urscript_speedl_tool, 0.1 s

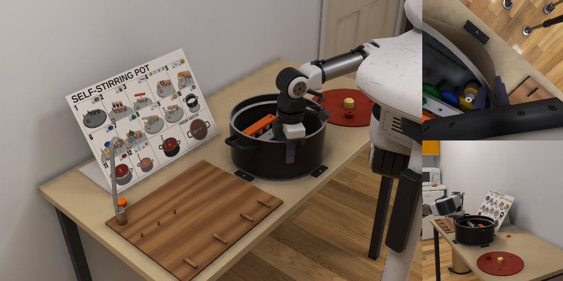R 170 757 1067, -1 100 0, 14 0 -99, 11. Base. Camera 835, -3 54 84, 100 6 0

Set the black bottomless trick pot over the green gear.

speedl(in_tool([0.005, 0.002, 0.019, 0.00, 0.00, 0.00]), a=5)
rq_move(255)
set_base([0.000, 0.000, 0.00])
